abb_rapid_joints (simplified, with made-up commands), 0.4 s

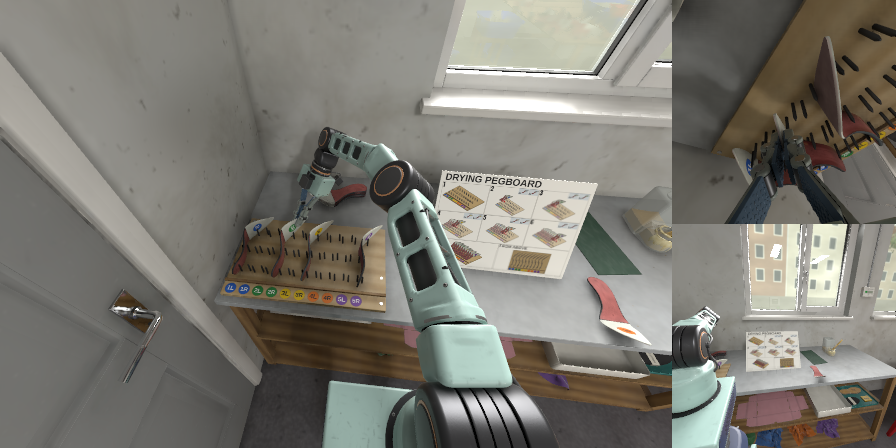R joints -6 84 46 36 -18 79 -114, 591 328 88, -34 38 -86, -67 -74 -7, 3. Torso joints 409. Base. Head 6 49. Camera -2 143 763, 66 7 -75, 10 -99 0
MoveAbsJ [-5.7,83.8,46.3,36.2,-18.2,78.6,-114.5], v10, fine, tool0;
g_MoveTo 2.8;
Set_torso [409.2];
Set_base [0.0,0.0,0.0];
Set_head [5.8,48.8];

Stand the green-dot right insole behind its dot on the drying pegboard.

MoveAbsJ [-6.1,84.8,46.1,35.4,-18.3,78.2,-114.9], v30, fine, tool0;
g_MoveTo 0.0;
Set_base [0.0,0.1,0.0];
Set_head [5.6,48.7];
